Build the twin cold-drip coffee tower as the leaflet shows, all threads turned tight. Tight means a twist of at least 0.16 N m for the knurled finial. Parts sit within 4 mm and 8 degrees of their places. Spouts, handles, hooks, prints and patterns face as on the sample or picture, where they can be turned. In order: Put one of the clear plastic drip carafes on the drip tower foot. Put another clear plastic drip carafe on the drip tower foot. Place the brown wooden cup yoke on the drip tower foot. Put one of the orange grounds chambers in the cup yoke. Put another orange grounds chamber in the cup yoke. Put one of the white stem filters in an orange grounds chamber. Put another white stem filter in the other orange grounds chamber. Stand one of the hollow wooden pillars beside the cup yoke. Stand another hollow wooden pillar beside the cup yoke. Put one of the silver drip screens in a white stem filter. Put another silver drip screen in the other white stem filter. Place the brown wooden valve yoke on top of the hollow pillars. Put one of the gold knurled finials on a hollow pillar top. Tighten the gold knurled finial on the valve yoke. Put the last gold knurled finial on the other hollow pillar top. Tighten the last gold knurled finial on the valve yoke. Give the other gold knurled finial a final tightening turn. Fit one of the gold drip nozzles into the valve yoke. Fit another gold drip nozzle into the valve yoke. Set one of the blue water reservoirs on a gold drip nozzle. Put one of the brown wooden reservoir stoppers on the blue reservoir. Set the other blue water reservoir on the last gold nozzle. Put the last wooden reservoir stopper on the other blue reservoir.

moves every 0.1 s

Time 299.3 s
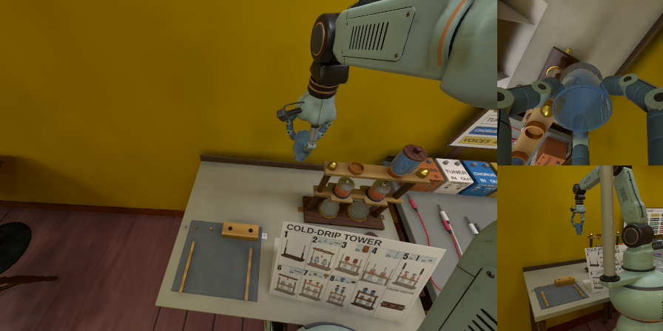C552 R544596347499600500511500599047t500470646i528517646m474516646e553512264 E506552

R544474494
R546479493
R549488492
R550497491
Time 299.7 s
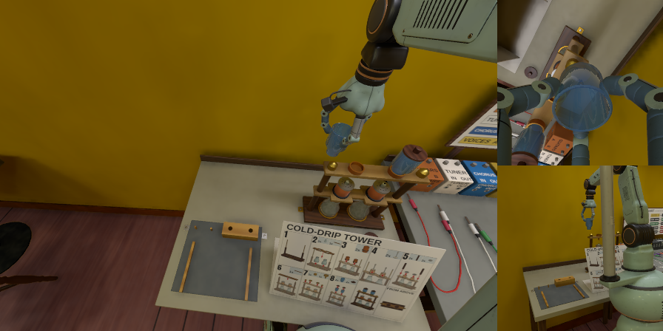C552 R564588344499600500511500599046t500470646i528517646m474516646e557510259 E506552

R548506491
R544511492
R533511494
R520509496
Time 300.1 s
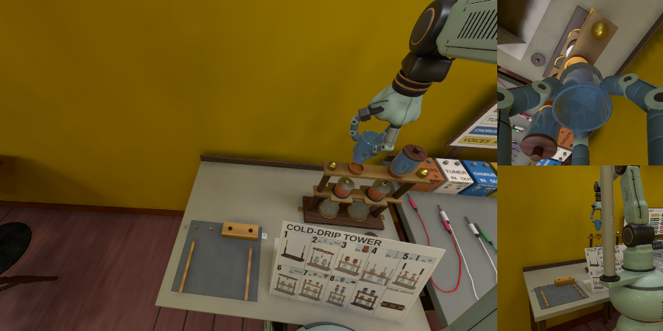C552 R581593341499600500511500599046t500470646i528517646m474516646e561510258 E506552

R509505498
hold
R500500500500500499500
hold
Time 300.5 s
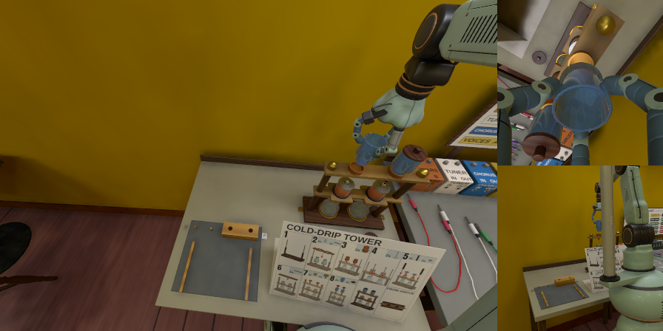C552 R583593340500600500511500599046t500470646i528517646m474516646e561510259 E506552

hold
R499505499
R499511499501500501500
R499512499
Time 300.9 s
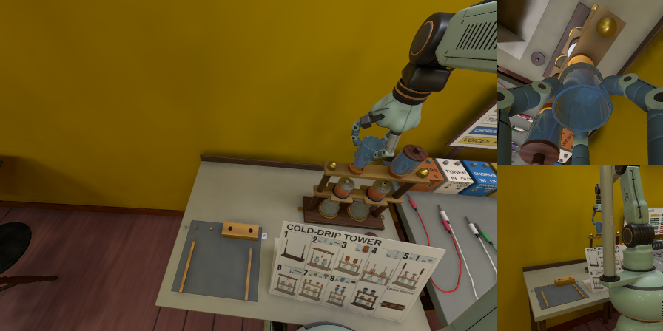C552 R582597340499600501511500599046t500470646i528517646m474516646e561510259 E506552

R500509500
R500507500
R500507500
R500507500
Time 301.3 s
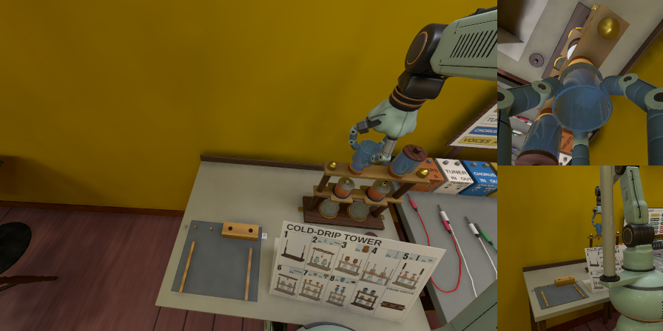C552 R582600340499600501511499599046t500470646i528517646m474516646e561510259 E506552

R500507500
R500509500
R500511500
R500512500
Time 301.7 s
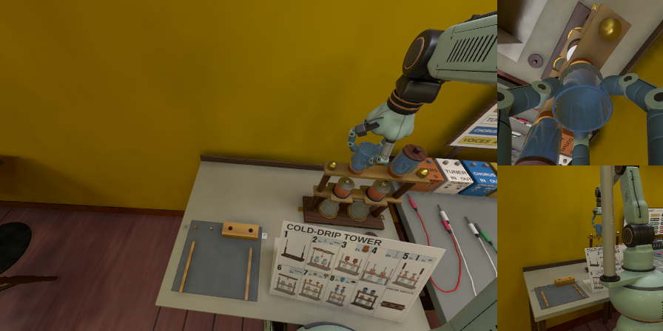C552 R582602340499600501511499599046t500470645i528517646m474516646e562511260 E506552

R500512500
R500513500
R500514500t500530485i461477475m537477475
R500514500
hold
R500511501
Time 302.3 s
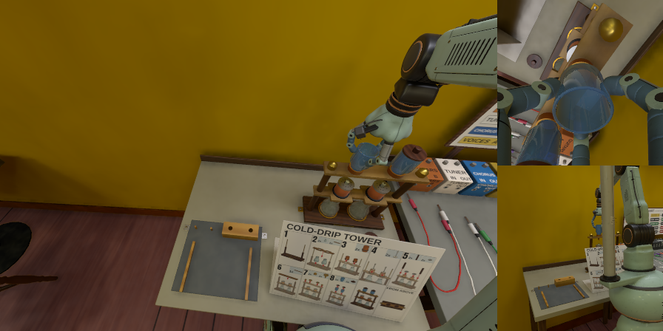C552 R582603340499600502511498599046t500471645i528517645m474516645e562511261 E506552

R500507501
R500504500
R500501500
R500501500
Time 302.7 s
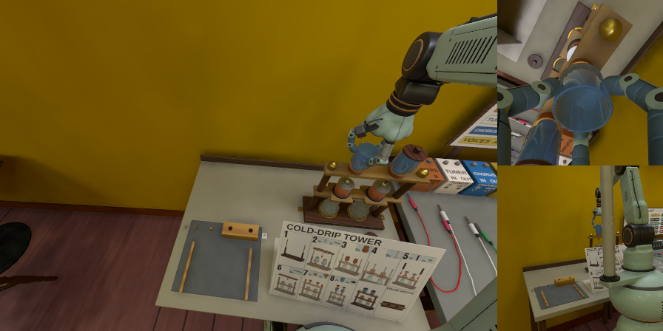C552 R582602340499600501511499599046t500470645i528517646m474516646e562511260 E506552

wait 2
Rt500516494i478487491m521487491
Rt500499500i499500500m501500500
Rt500498500i502501500m498501500
Rt500496500i503502500m497502500
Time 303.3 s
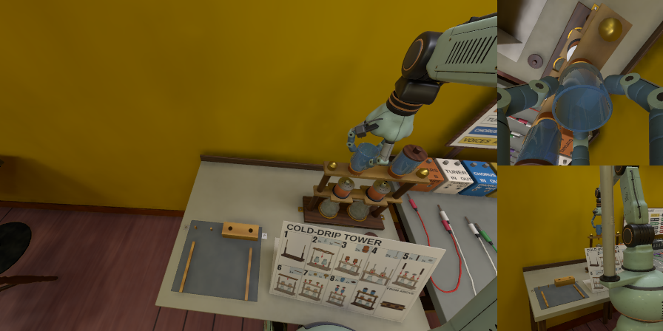C552 R582602340499600501511499599051t500468645i530518646m472517646e562511260 E506552

Rt500492500i506503500m492504500
Rt500490501i507504500m491504500
Rt500493501i505502500m493503500
Rt500497501i502501501m497501501
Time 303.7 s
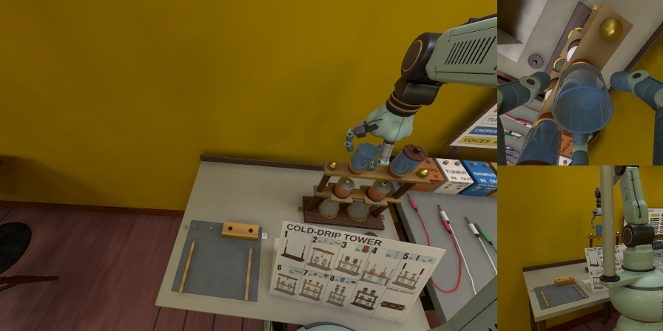C552 R582603340499600501511499599068t500458646i537521646m463521646e562511260 E506552

hold
hold
R500495500
R500485500
R500479500
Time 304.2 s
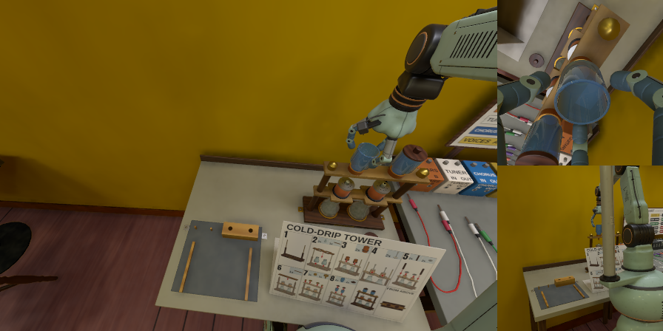C552 R582598340499600501511499599068t500458647i536521647m464521647e561510259 E506552

R500478500
R500484500
R500493500
hold
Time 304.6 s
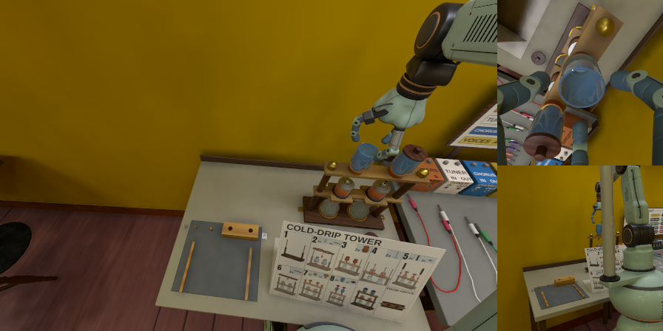C552 R582593340499600501511499599068t500458647i536521647m464521647e561510258 E506552

hold
R500499491t500506500i494497500m506497500
R501497480t500512500i489494500m511494500
R502497468t500512500i489494500m511494500
